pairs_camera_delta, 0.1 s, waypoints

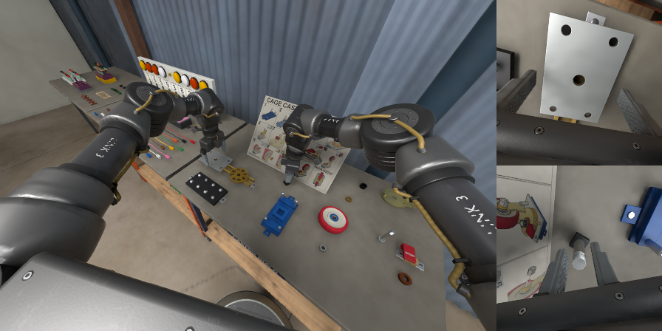R 175 47 717, 0 70 72, -24 70 -68, 31. L -160 -47 811, 0 70 72, 57 -59 57, 110. Base. Camera 596, 0 -70 -72

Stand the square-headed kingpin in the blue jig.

R: position x=+0 y=-1 z=+0 grip=-21 | L: position x=+0 y=+0 z=+0 rotation rx=+0.3 ry=-0.6 rz=-0.6 | base forward=+0 left=+0 turn_left=+0.1
